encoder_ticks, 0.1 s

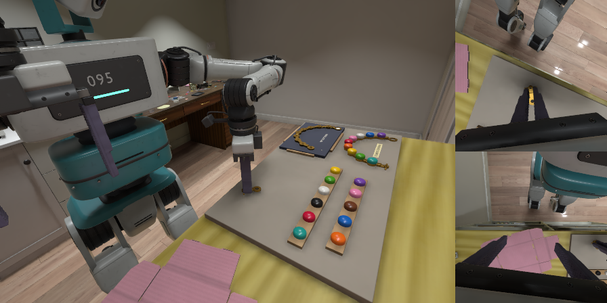R joints 108 41 -76 126 -63 102 -91, 305 -139 1053, 0 0 -100, 0 100 0, 128. L joints 72 59 -80 132 -101 92 -67, 332 219 854, 0 0 -100, -66 75 0, 12. Torso joints 335. Base. Camera 666 -126 1221, -67 58 -47, 69 71 -10
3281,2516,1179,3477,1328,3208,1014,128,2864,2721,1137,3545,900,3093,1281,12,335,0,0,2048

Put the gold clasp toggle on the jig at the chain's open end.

3281,2516,1179,3477,1328,3208,1014,128,2869,2721,1141,3547,906,3097,1282,0,334,0,0,2048
